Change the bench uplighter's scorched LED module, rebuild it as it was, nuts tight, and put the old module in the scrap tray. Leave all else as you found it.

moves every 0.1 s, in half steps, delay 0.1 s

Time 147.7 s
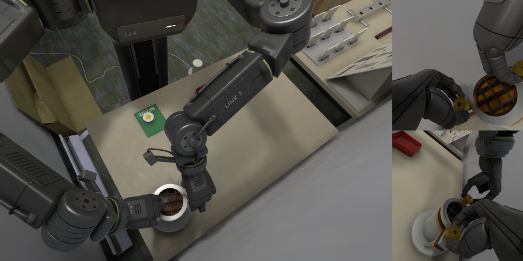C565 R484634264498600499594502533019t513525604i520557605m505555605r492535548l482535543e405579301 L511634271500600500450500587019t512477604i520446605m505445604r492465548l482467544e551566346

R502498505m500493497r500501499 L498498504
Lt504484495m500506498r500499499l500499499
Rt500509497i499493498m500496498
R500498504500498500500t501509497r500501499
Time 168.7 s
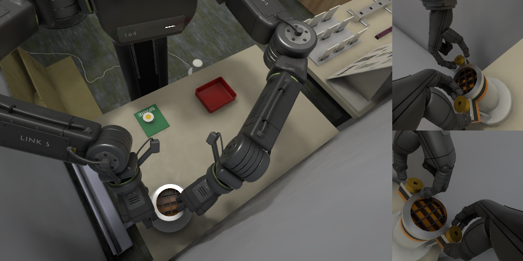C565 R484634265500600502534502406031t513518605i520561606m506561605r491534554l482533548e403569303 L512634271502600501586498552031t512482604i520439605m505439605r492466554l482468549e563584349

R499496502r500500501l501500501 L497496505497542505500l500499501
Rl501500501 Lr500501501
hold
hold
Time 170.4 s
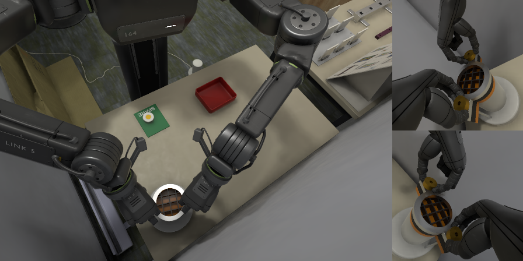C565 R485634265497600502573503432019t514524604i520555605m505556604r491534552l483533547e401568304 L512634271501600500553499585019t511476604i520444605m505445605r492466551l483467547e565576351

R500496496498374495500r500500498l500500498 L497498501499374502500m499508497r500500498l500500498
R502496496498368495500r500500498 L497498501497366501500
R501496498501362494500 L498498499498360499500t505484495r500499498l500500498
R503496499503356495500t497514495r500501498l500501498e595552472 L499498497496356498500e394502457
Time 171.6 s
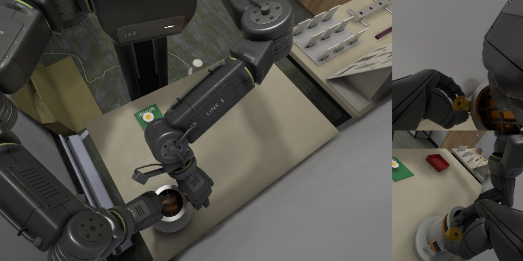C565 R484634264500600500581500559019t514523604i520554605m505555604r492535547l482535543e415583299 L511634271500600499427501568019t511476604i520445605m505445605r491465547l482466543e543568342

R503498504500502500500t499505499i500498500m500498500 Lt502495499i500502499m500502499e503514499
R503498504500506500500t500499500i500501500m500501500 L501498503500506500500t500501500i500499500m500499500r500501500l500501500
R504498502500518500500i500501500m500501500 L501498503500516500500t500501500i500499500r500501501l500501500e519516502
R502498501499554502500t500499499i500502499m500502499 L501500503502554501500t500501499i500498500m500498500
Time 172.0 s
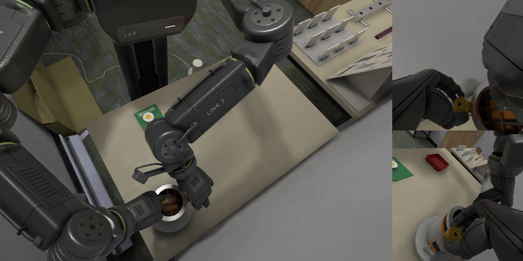C565 R485634264500600500582500558022t514522604i521555606m505556605r492535547l482535543e414583299 L511634271500600499428501569022t510479604i520444605m505444605r492465547l482466543e544569342

R499498502499596502500t499498500i500502500m500503500e425474518 L501500503502594501500t500501500i500497500m500497500
R498498504499626502500t499497500i499503500m500503500 L502498505502626501500t500502500i500496500m500496500
R499496506498638499500i499502500 L501498507500638500500m500498500
R501496507500636496500t500499500e457428522 L503498508497638501500i500499500m500499500
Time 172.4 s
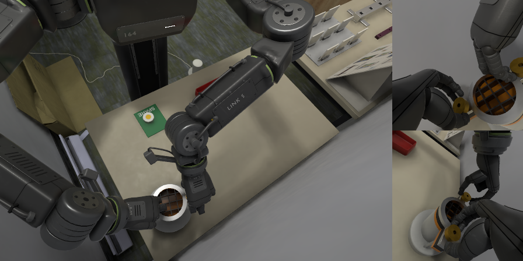C565 R484634263497600500600503508028t514519604i520559606m505559604r492535547l482535543e405579301 L511634271500600501472499596028t510481604i520441605m505441605r492465548l481466543e554570346

R503496508498628495500e482432516 L503496504496630503500t501501500r500500501l501500501
R503496508500624496500r500499501l500499501 L504496502496626503500i500499500m500499500r500500503l500499503
R502496505498626495500t500499500i500501500m500501500r500499504l500500502 L505496498498626504500t502501500r500501503l501501504
R503496504497632496500t499499500r500499503l500499503 L505496498499632502500
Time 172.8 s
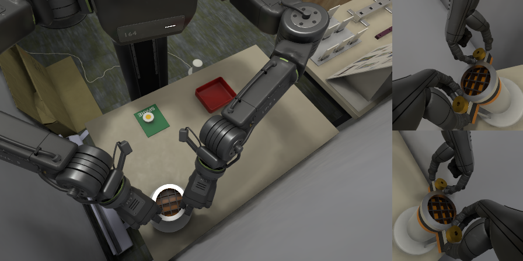C565 R484634265497600501579503439029t514519604i520560605m505560605r492535548l481535543e399569304 L511634272501600501545499589029t511482604i520440605m505440605r492465550l482466545e565575351

R502494501495640496500m500501501r500499506l501498505e570486482 L502498501498638504500m501499500r500500502l500500501
R503494499495624497500 L498498504497624505500r500500502l500500501e428548461
R502494501494582499500l500500502 L497498505497582507500l500500501
Rl500500501 L497496505497542505500r500500502
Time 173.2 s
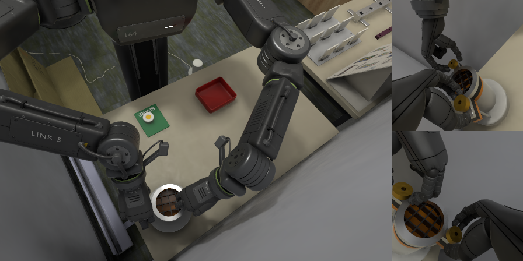C565 R484634264500600501519501402031t513518604i520561605m505561605r492533554l482533548e407565303 L512634271501600501593499538031t512482604i520439605m505439605r492466552l482467547e560586348

Rr500500501l500500501 Ll500500501
Lr500500502l500500501
Ll500500501
Rl500500501 Ll501500501
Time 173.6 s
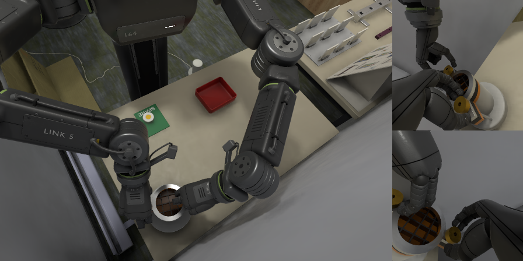C565 R484634265500600500508500400031t513518604i520561605m505561605r492533555l482533549e411565302 L511634271499600500596501527031t512482604i520439605m506439605r492466555l482467549e556587346

Lr500500501
Ll500500501
Rt500504501i500495500m500495500 Lt500495500i500504500m500504500l500500501
hold
Rt500504500i500495500m500494500 Lm500504500
Ri500499500m500499500 L501498503500498500500t500496500i500504500m500504500
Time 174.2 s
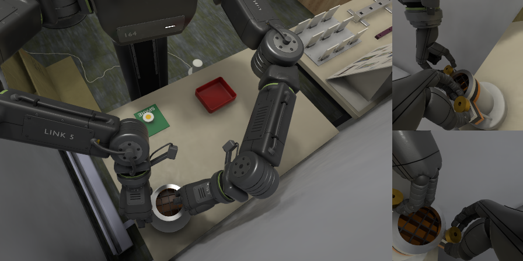C565 R484634265500600500508500400025t513520605i520557605m505557606r492533555l482533550e411565302 L511634271499600500596501527025t512479604i520442605m506442605r492466556l482467550e556587346

R499500502500494500500t500508498i499496499m500496498l501500499 L501498503500494500500t500499499i500499500m499500500
R499500502500486500500t501514496i499493498m500494497r500500498l501500498 L499498502500486500500t501493498i499502499m500502499r500500499l500500499
R499498502502462501500t502518494i499491497m500492496 L499500502498462499500t501488497i499504499m500504498r500500497l501500498
R499498502502424501500t502517495r500500497l500500498 L499498502501424498500i499505499m500505498e550468526
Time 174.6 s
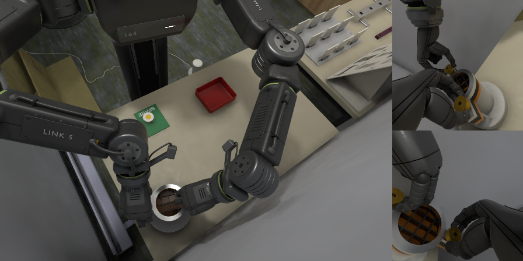C565 R484634264500600500511500401021t513522604i520556605m505555605r492533555l482533549e411565302 L512634271499600500595501530022t513478604i520443605m505443605r492466555l482467550e557587346

R500498500501392498500m499492498l500500498 L498498504500392500500t501488497l501500498
R499498502501376498500t501516495i499491498r500500498 L498498504499378502500t501487497i499506499m500506499r500500498l500500498
R499498502499374497500r500500498l501500498 L498498504498376504500t501485495i499507498m500506498r500500498l500500498
R500498500499378497500m500492497r500500498 L498498504498378504500t501484495r500500498l500500498e475408497
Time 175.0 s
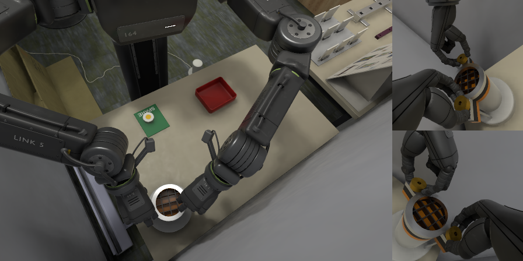C565 R484634265499600502559502419019t513524604i520556605m505555605r492533552l482533547e402567304 L511634271502600500568499573020t513477604i520444605m505444604r492466553l483467547e564579351

R503498499499382497500e492560494 L498498504498378504500t501482495i499507499m499507498r500500498l500500498
R503498499499376497500r500500498l500500498 L499498502497374501500i499507499r500500498
R503498499500368496500 L500498500498366499500r500500498l500499498
R502498501503360495500e574560475 L501498498498360499500e403488461
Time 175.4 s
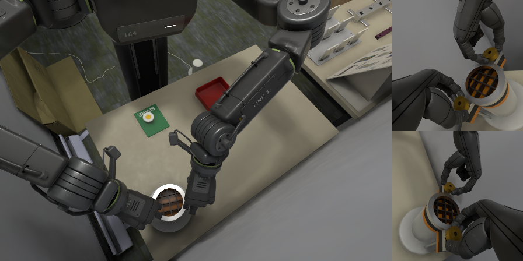C565 R484634264497600500597503475019t514524604i520556605m505554605r492533550l483533545e399574304 L511634271500600501506499600019t511476604i520444605m505444605r492466550l482467545e559566349

R504498502503358495500 L499498497498358499500e396516458
R505498504503388495500t499515496i498490497r500501499l500501499 L500498500499388497500m500508497r500499499l500499499e419532466
R505498504502432496500 L499500502499432497500
L501500503t504483494i499505498
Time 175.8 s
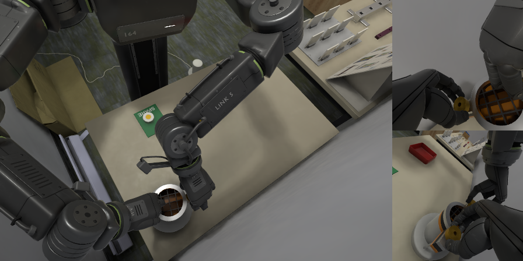C565 R484634264499600499588501548019t514524604i520556606m505554605r492533548l482533544e411582300 L511634271500600500436500577019t510477605i520446605m505445605r492466548l482466543e545566343

hold
Rt498516495m500494498r499501499l500501500 Lt506483495m500507498r499499499
Lt505482494m500507497
R501498503t498511497i499494498m500496499r500501500 Lt503488497i500504499m500505498r500499500
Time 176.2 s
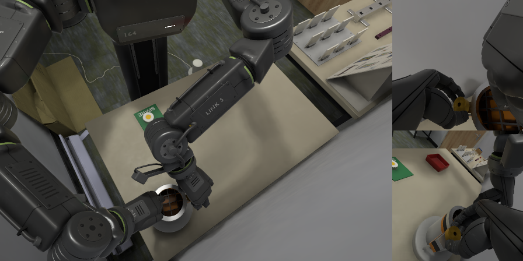C565 R485634264500600500581500559019t514523604i520556605m505554605r492534548l482534543e415583299 L511634271501600499427501568019t511477604i520446605m505445605r492465548l482465543e542568342

Rt500502500i500498500m500499500r501500500l500499500 Lt500497500i500501500m500501500r501500500
Rt501499500i500501500m500501500r501499501 L501500503502500501500t499501500i500499500m500499500r501501501e503512499
R501498503500506500500t501499500i500501500 L501500503502506501500t500501500i500498500m500498500e507514499
R501500503500524500500t500498500i500502500m500502500 L500500504502522501500t500501500i500498500m500498500e524514505
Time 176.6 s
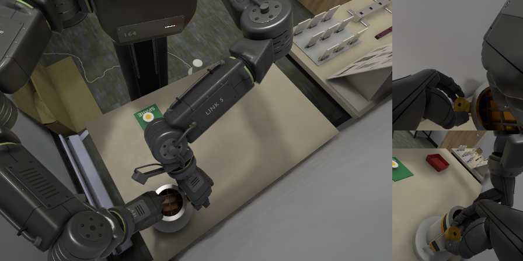C565 R485634264500600500581500559021t514522605i520556606m505555605r492534548l482534543e415583299 L511634271501600499427501568021t510479605i520445605m505444605r492465548l482465543e542568342

R499500502499564502500t500498500i500503500m500503500 L500500504502564501500t500502500i500497500m500497500
R498498504499604502500t500496500i500504500m500504500e420470520 L500498504500602500500t500503499i500497500m500497500
R500496504500630500500t500497500 L502498505499630502500
R499496506499638497500 L503496508499638502500
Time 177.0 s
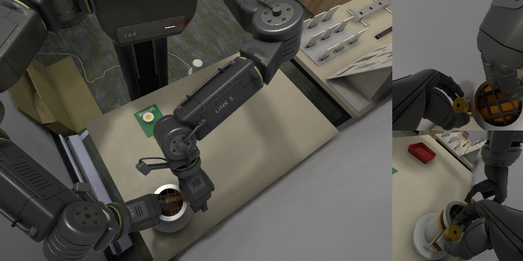C565 R484634263498600499594502533027t514520605i520560606m505558605r493534548l482534543e408581301 L511634271501600500449500586027t510481604i520442605m505441605r492466548l482465543e550569344

R501496507500634496500m500501500r499500502l500500501e464424520 L504496506499636502500t501501500i500499500r500500502l500501503
R501496507500626496500t499500500m500501500r499500503l501499504e489428515 L503498504496630503500i500499500m500499500r500502503
R503496508500624496500m501502500r500499503 L504496502496628503500t502500501i500498500r499501505l501502503
R502496505497628496500t499500500r500501504l500500502 L504496500496628503500r499500503l500501503
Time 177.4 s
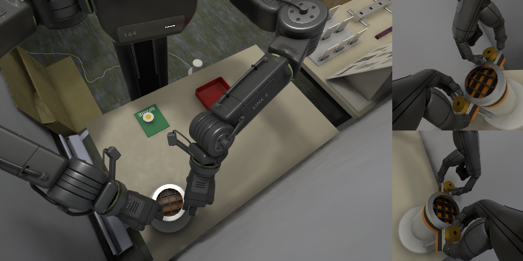C565 R484634264497600500591503458031t514518605i520561606m505560605r492534550l482533545e399570304 L511634272501600501524498597030t511483604i520440605m505440605r492466550l482466545e563572350

R504494502497634496500r500500504l500500501 L504496500498632504500r499499503l500501504
R503494499495640497500l500500501 L502498501498638504500m501500500r500499503l500500503e441570465
R503494499495616497500l500499502 L499500502497616505500r500500502
R502496501496574500500r500500501l500500501 L496498503497574505500
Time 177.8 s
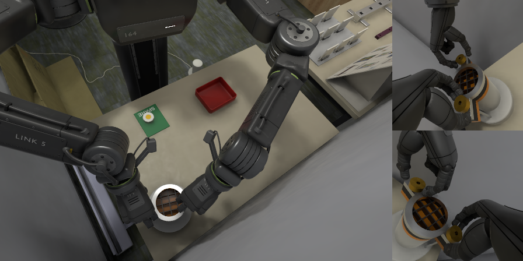C565 R484634265499600502539502408031t513518605i520561606m506561605r492534554l482533547e405565303 L512634271502600501583497556031t512483605i520439605m505439605r491466554l482467549e562584349

Rl500500502
hold
hold
hold
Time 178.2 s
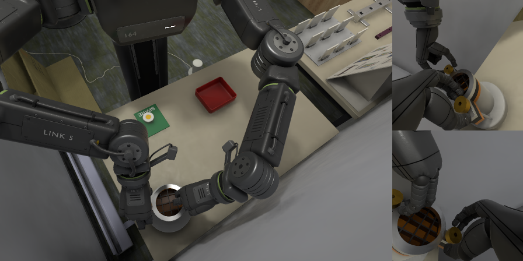C565 R484634264500600500508500400031t513518605i520561606m506561605r492534555l482533549e411565302 L511634271500600500596500527031t512483605i520439605m506439605r492466555l482467550e556587346

Rt500504500i500496500m500497500 Lt500496500i500502500m500503500
Rt500505500i500494500m500495500 Lt500495500i500504500m500505500
R499498502500498500500t500505500i500494500m500495500 L500498504500498500500t500495500
R499498502500496500500t500502500i500498500m500498500 L500498504500496500500t500496500i500504500m500504500
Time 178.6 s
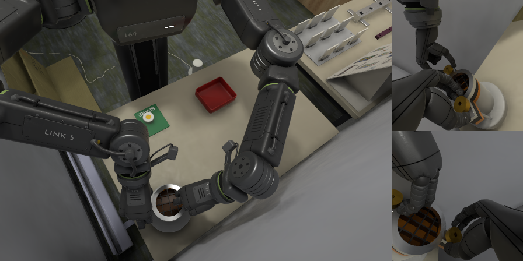C565 R484634264500600500508500400026t513520605i520558606m506559605r492534555l482533550e412565302 L511634271500600500596500527026t512480605i520441605m506441605r492466555l482467550e556587346

R499498502500490500500t500506498i500497499m500498499 L500498504499490502500t501500500i500503500
R499498502500476500500t500512497i499495498m499496498r500500498l500500498 L500498504500476500500t501497499i500499500m500501499
R499498502500440500500t501516495i499493497m499494497l501500498e461502508 L501498503500440500500t501491497i499502499m499504498r500500499l500500499e547474522
R499498502500402500500t501516495i499493498m500494498r500500497 L501498503500402500500t502485496i499505499m499506498r500500497l501500498
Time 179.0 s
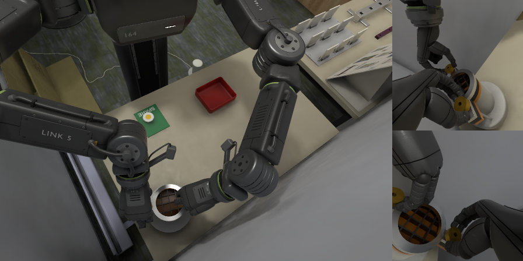C565 R484634264500600501513501401021t513522604i520556605m505556605r492534555l482533549e410565302 L511634271500600500595500532022t512478605i520443605m506444605r492466555l482467550e557587347

R499498502500380500500t500517495m500494498l501501498 L498498504500382500500t502484495i499507498m499507497
R497498501499374497500r500500498 L496498505499376502500t502484495i499508498m500507498l501500498
R498498499499376497500t499515495i499492498r500500498l500500498 L496498505498378504500t502484495m500507498r500500498l500500498
R501496498500378496500r500500498l500500498 L496498505496378503500r500500498e460418490
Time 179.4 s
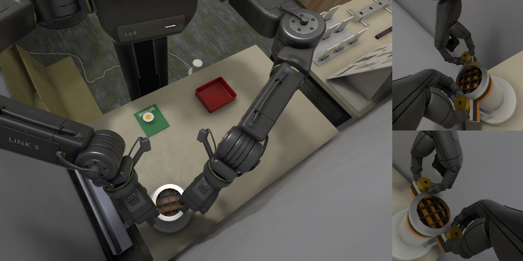C565 R484634265498600502567503425019t514525604i520555605m505556604r492534552l483533547e401566304 L512634271502600501560498580018t512476604i520444605m505445604r492466553l483467547e565576351

R502496496500378496500r500500498e503572488 L496498503497378501500r500500498l500500498
R501496498500370496500 L497498501497370501500r500500498
R501496498501362494500t498515495r500501498l500501498 L498498499498364499500e407480463
R503498499501358494500e591552472 L499498497498358499500t504484495i499508498m500508497r500499498l500499498
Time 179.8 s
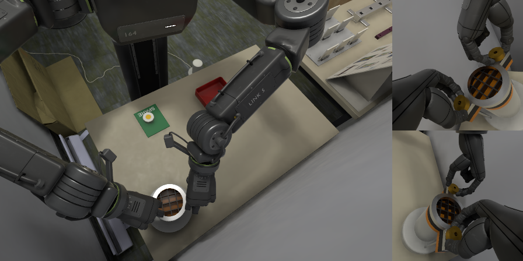C565 R484634264496600500599504485019t515524604i520555605m505556604r492533550l482533545e400575303 L511634272500600501495499600018t511475604i520444605m505445605r492467550l482467545e558564349

R504496502503372493500 L498498499499372497500e406530460
R504496502503414495500 L498498499499414497500
Rt497514496r499501499l500501499
Lt506483495i499506499m500506498r500499499l500499499
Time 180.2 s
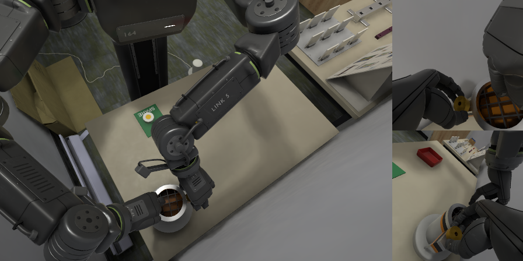C565 R484634264499600500585501553019t514525604i520555605m505556604r492534548l482534543e413582299 L511634271500600500432500573018t510476604i520445605m505446604r492466548l482466543e544566343

R503498504500494500500
hold
L499500502500498500500
Li499507498r499499499
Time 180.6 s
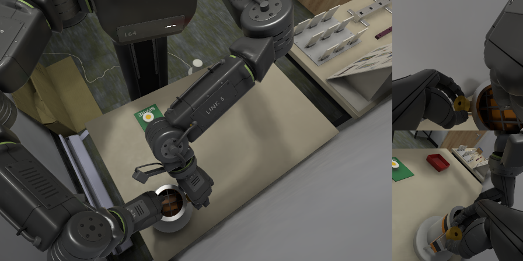C565 R484634264500600500581500559019t514524604i520555605m505556604r491535547l482535542e415582299 L511634271500600499427501568018t510476604i520445605m505446605r492465547l482465543e542567342

hold
Rt498513496i499494498m500495498r500501499 Lt505485496i499506498m500506498
Rt499505498i499497499m500498499r500501500 Lt502494499i500502499m500502499r501500500
Rt500499500i500501500m500501500r500499500 Lt500501500i500499500m500499500e501512498
R504498502500506500500t500499500i500501500m500501500r500499500 L500500500502504501500t500501500i500499500
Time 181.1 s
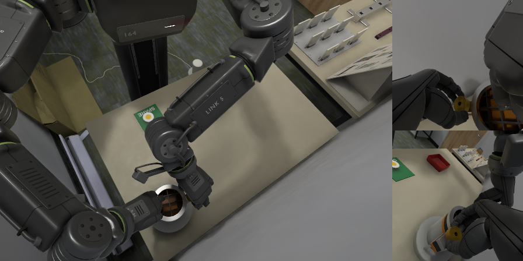C565 R484634264500600500581500559020t514523604i520555605m505556604r491536547l482535542e415582299 L511634271500600499427501568020t510477604i520444605m505445605r492464547l482465542e542567342

R502498501500514500500t499498500i500502500m500502500 L502500501502512501500t500501500i500498500m500498500
R501498503500548500500t499498500i500502500m500502500 L501500503502546501500t501501500i500497500m500498500e543508512
R498498504500588500500t499497500i500503500m500503500e429478515 L500498504500588500500t501503500i500496500m500496500
R498496504500620500500t500498500m500501500 L501498507500622500500
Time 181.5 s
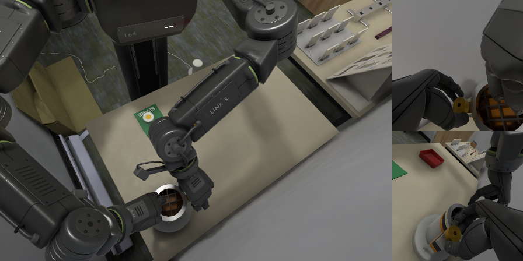C565 R484634264499600500589501546026t514521604i521559605m505559605r492535547l482535542e413582299 L511634271500600500437500578025t510480604i520442605m505443605r492464547l482465542e545568343

R499496506498636499500 L501496507500638500500
R501496507499636497500t500499500r500500501l500500501e451426523 L503496508499636502500t501501500m500499500r499501501l500502502
R503496508498628495500t500499500m500501500l500500502 L505496504497628501500t502501500m500499500r500502505l500502505
R503496508500622496500r500500502e496454509 L504496502496622503500r500501504l500501503
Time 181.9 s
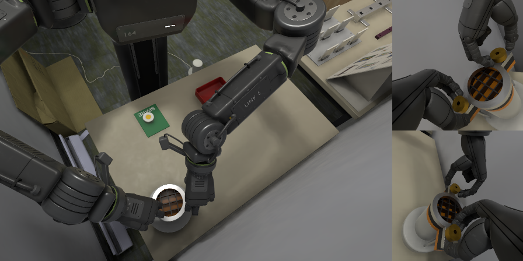C565 R484634264497600500596503473028t514519604i521560605m505559605r492535548l482535543e400574303 L511634272501600501507499600030t511482604i520439605m505440605r492465548l482466543e560569349

R503496508500622496500t499499500l501498504e512486499 L504496500496624503500l501500502
R503496504497628496500i499501500r500499505l500499503 L503498499498628504500r500500502l501500501
R503494499495636497500r500499503l501498504 L503498499498636504500
R503494499495632497500l500499503e578488480 L501498503497632505500l500500501e433562459
